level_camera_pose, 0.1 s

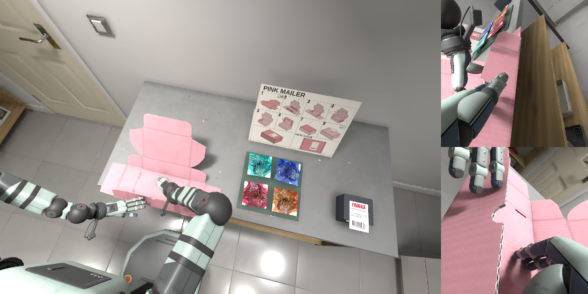R -252 1007 212, -1 100 1, -74 -1 68, 81, tips 12 -9 103, 17 88 105, 1 94 104, -10 91 102. L -407 987 108, 7 100 0, -93 7 -35, 25, tips 47 -87 62, 22 -120 81, 4 -129 86, -15 -127 75. Base. Camera 1819, 0 92 39, 100 0 0
R437752303499600501426499568081t500500500i500500500m500500500r500500500 L398747277507600500407507465025t500500500i500500500m500500500r500500500 B500500500

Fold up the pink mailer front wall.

R437753302500600499426501567081t501499500m502495502 L398748272519598498409517463025t500499500r494502502
